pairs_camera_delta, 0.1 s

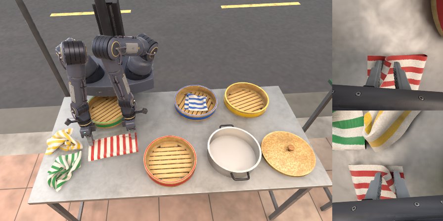R -412 174 1225, 8 85 52, -15 -51 85, 23. L -185 141 1247, 8 85 52, 16 51 -85, 23. Base. Camera 1796, -2 -65 -76

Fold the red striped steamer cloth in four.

R: position x=-2 y=-13 z=+3 rotation rx=+0.0 ry=-0.1 rz=-0.1 grip=+4 | L: position x=-2 y=-12 z=+3 rotation rx=+0.0 ry=-0.1 rz=+0.2 grip=+6 | base forward=+0 left=+0 turn_left=+0.0
